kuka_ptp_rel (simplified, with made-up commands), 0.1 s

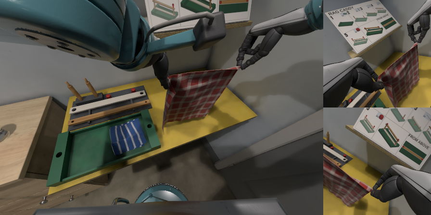R joints 96 65 -48 117 88 -90 41, 484 -262 299, -6 16 -98, 97 23 -2, 0, tips 15 40 124, 16 55 125, 6 45 66. L joints 122 19 -74 129 72 -96 112, 407 -22 299, 9 -29 -95, -99 2 -10, 0, tips 14 -39 125, 16 -52 126, 6 -45 63. Torso joints 211. Base. Head -2 52. Camera 185 -3 477, 62 -2 -79, -4 -100 0

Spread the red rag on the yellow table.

L: GRIP(0.2)
